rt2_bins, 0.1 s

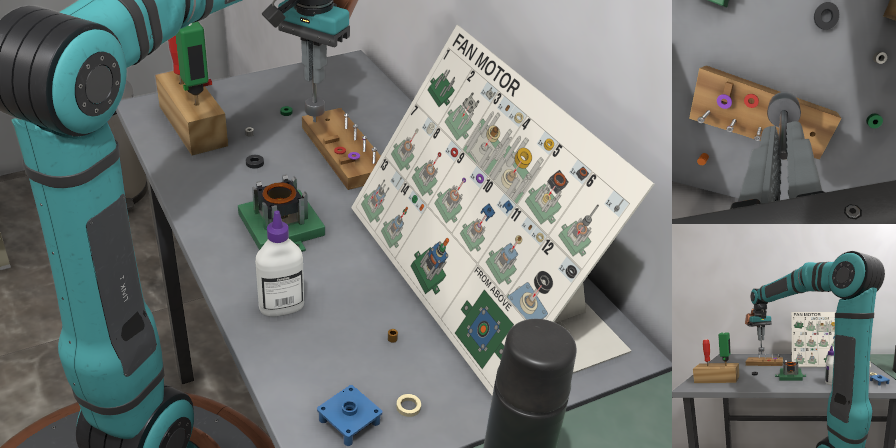R 568 197 167, 0 0 -100, -28 96 0, 7. Camera -248 -828 889, 50 60 -62, 77 -64 0

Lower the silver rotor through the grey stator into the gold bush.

0 114 118 131 128 128 116 254
